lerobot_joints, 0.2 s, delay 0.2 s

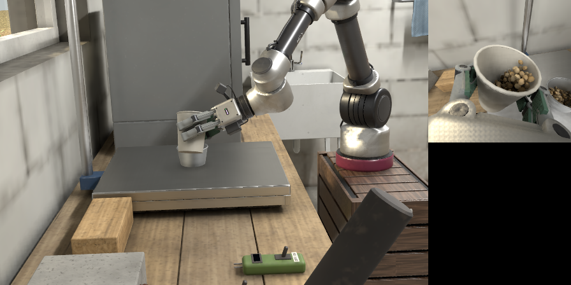R joints -47 21 110 83 -45 -30, 807 236 164, 92 -4 -40, -21 -90 -38, 74. Camera 744 1703 528, 0 -97 -26, -100 1 -4
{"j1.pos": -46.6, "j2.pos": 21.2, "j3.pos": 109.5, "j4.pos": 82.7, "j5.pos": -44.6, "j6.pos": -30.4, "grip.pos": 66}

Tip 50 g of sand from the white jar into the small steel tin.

{"j1.pos": -52.7, "j2.pos": 25.3, "j3.pos": 102.0, "j4.pos": 92.7, "j5.pos": -48.6, "j6.pos": -55.2, "grip.pos": 62}
